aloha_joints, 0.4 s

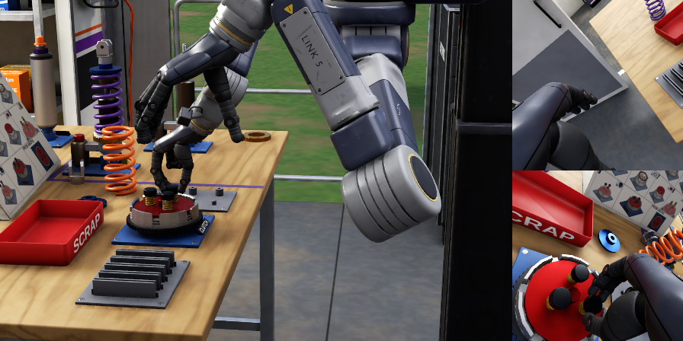R joints 29 93 -123 110 42 -71 119, 461 -138 87, 0 -1 -100, 95 -33 0, 20, tips 15 30 124, 24 65 125, 6 65 125, -10 40 65, -21 39 59. L joints -85 -66 143 127 86 -111 15, 304 369 328, 0 0 -100, -100 0 0, 96, tips 15 12 123, 21 -106 124, 4 -106 125, -13 -107 122, -28 -104 102. Torso joints 565. Base. Camera 61 1433 603, 14 -95 -29, -99 -15 -1
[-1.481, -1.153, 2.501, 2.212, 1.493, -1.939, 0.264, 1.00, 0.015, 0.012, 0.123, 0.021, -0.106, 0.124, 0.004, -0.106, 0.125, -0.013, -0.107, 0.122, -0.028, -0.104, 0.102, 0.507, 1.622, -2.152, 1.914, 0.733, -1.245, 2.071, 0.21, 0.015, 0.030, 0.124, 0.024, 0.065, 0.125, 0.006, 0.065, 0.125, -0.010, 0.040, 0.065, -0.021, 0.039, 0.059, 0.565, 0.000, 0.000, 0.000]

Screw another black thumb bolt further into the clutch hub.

[-1.483, -1.156, 2.502, 2.210, 1.495, -1.940, 0.266, 1.00, 0.015, 0.012, 0.123, 0.021, -0.106, 0.124, 0.004, -0.106, 0.125, -0.013, -0.107, 0.122, -0.028, -0.104, 0.102, 0.373, 1.533, -2.034, 1.759, 0.941, -1.567, 2.360, 0.02, 0.018, 0.056, 0.114, 0.022, 0.051, 0.121, 0.005, 0.051, 0.120, -0.010, 0.040, 0.063, -0.021, 0.039, 0.057, 0.565, 0.000, 0.000, 0.000]
